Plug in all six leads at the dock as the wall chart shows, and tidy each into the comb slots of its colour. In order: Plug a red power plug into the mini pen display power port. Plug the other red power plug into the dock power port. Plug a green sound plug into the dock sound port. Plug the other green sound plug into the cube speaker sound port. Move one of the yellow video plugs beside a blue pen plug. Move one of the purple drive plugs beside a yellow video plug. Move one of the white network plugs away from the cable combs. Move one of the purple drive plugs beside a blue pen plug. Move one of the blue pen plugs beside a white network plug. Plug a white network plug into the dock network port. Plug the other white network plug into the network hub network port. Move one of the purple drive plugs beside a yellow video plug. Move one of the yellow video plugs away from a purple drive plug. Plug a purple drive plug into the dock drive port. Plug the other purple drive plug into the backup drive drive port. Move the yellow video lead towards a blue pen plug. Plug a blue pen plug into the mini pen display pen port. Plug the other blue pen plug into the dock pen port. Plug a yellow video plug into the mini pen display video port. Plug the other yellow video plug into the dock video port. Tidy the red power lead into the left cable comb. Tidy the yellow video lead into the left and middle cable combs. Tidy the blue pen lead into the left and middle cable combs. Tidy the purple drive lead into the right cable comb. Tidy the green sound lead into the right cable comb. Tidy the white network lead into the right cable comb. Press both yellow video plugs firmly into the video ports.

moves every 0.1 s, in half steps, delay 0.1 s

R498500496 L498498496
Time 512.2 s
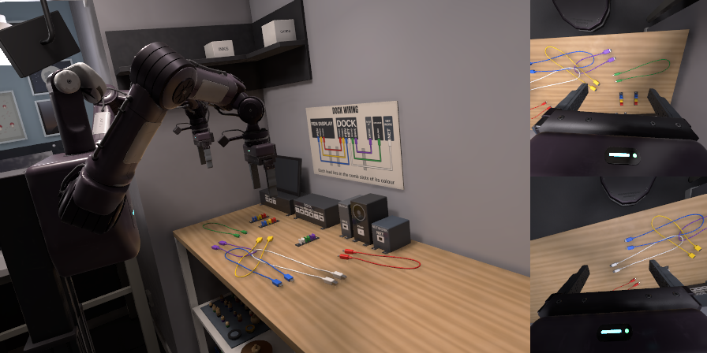C513 R488565479500600500463500593110e454487411 L432561594500600500464500593110e358486573

B501495500
B503482500
B505468500
R506500485 L506494485 B506460500
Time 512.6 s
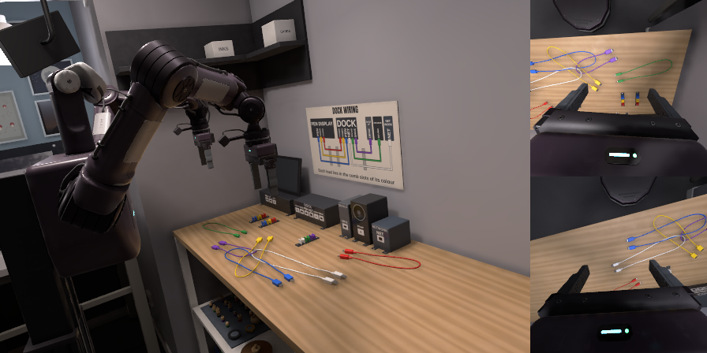C513 R489565477500600499463501593110e456488408 L433562591500600499463501593110e360486571

B505462499
B503474499
B501490500
hold
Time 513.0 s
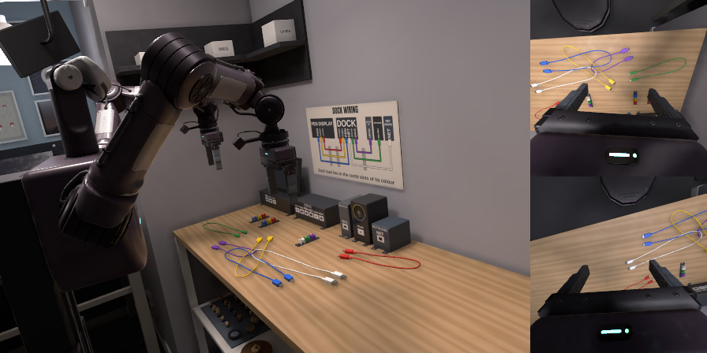C513 R499566459499600501464499593110e463488394 L443560574499600501464499593110e368486557

hold
hold
hold
hold
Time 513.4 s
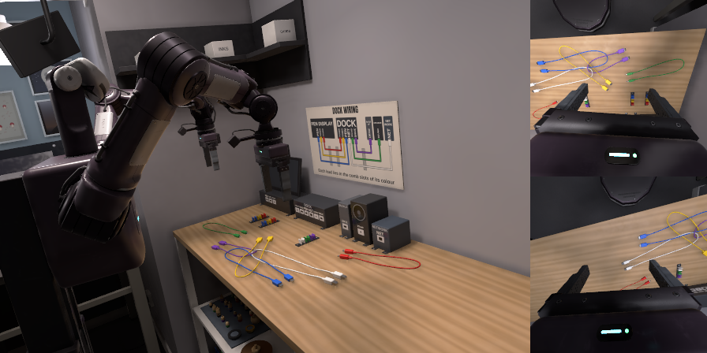C513 R496565465500600499463501593110e463487395 L440562580500600499463501593110e367486557

hold
hold
hold
hold
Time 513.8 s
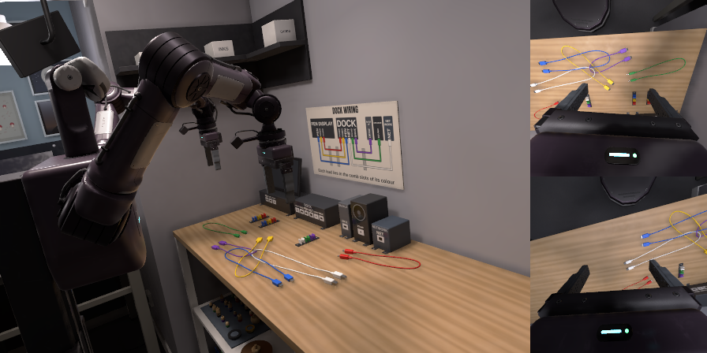C513 R497565462500600500464500593110e463487395 L441561577500600500464500593110e367486557

R498498498 L498498498
R499490494e502492504 L499488494e508490499
R501478494e502480504 L499476494e508478499
R499466496e503468506 L499466496e508466501
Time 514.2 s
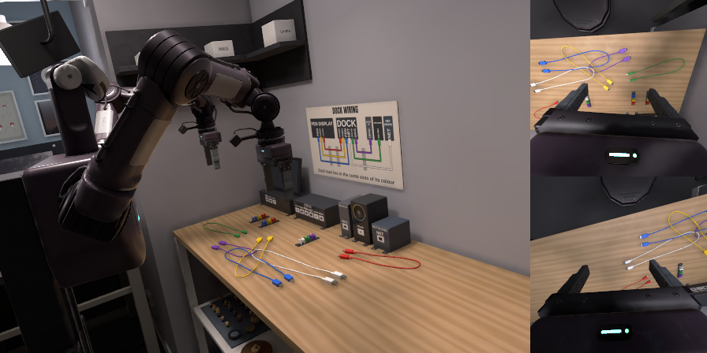C513 R497564463500600500463500593110e463487395 L441559578500600500464500593110e367485557

R498456498e501460506 L498456498e508460499
R496448499e499456506 L496446499e507454495
R498450498e499458506 L498448496e508456497
R498456496e501460506 L499456496e508458499
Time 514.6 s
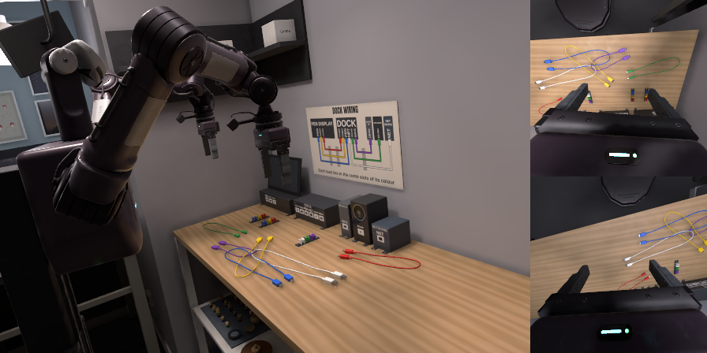C513 R497553463500600500464500593110e462478395 L441549578500600500463500593110e367476556

R498460496e503462506 L499460496e508460501
R499460496e502462504 L498458496e508460501
R499460496e502462504 L498458496e508460501
R498462496e502462504 L498462496e506460501
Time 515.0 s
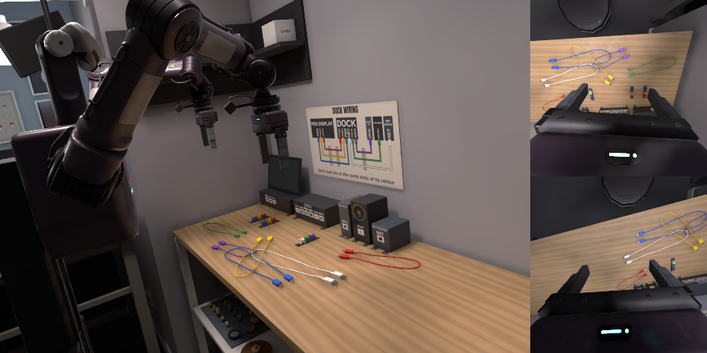C513 R497544463500600500464500593110e462469395 L441540578500600500464500593110e367467556

R498462496e503462506 L498460496e508460501
R498460496e503462506 L498458498e508460501
R498460498e503462506 L499460496e508460501
R498460498e503462506 L499460496e508460501
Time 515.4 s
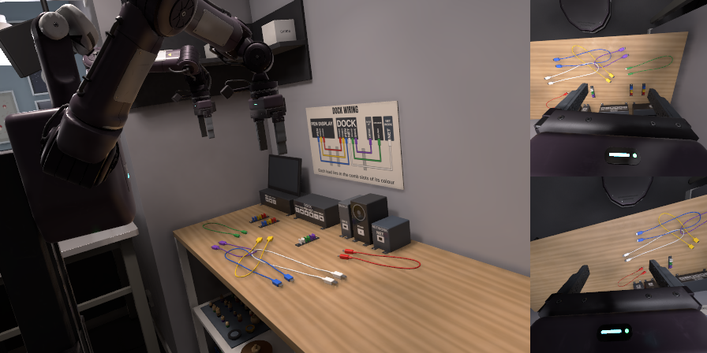C513 R497536463500600500464500593110e462460395 L441531578500600500464500593110e367458556

R498460496e501460506 L498458496e508458499
R498464496e502462504 L498462496e506460501
R498474496e506468503 L498472496e507466507
R499488496 L498486496
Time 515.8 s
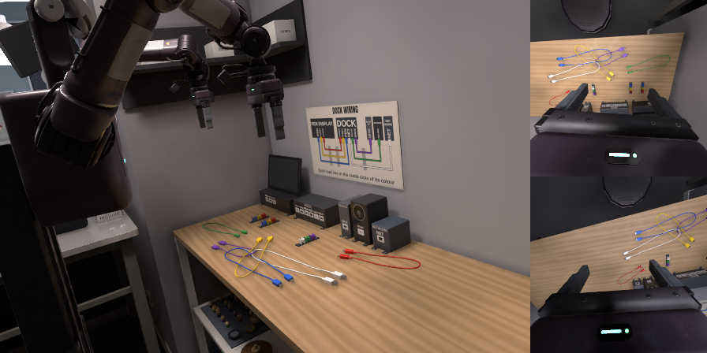C513 R497527463500600500463500593110e462451395 L441523578500600500464500593110e367449556

hold
L500498498
hold
R498496496
